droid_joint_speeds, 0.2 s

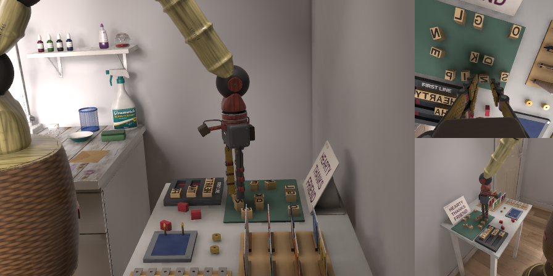R joints 12 29 33 86 0 31 -6, 602 -117 64, 0 0 -100, -9 -100 0, 30. Torso joints 238. Base. Camera 178 -1300 550, 27 92 -27, 95 -30 -6

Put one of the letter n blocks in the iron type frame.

[0.01, 0.09, 0.02, -0.05, 0.00, -0.06, -0.01, 0.77, 0.000, 0.000, 0.000, 0.00]
